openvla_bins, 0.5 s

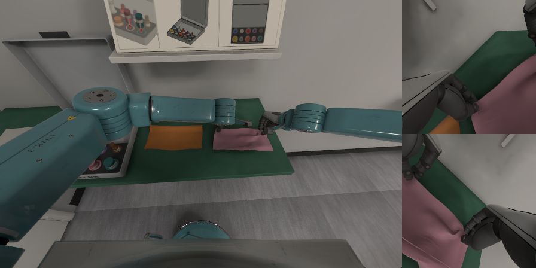R 267 -12 580, 0 58 81, -4 -81 58, 2, tips 16 39 123, 22 56 125, 4 57 125. L 74 -31 594, 1 59 81, 3 81 -59, 0, tips 16 -31 124, 22 -44 123, 5 -42 123. Base. Camera 490, 0 -59 -81

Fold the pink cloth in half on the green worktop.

128 128 128 128 128 128 87 126 101 134 129 152 132 128 144 130 128 128 129 128 128 128 60 126 147 134 130 101 134 128 107 131 128 128 128
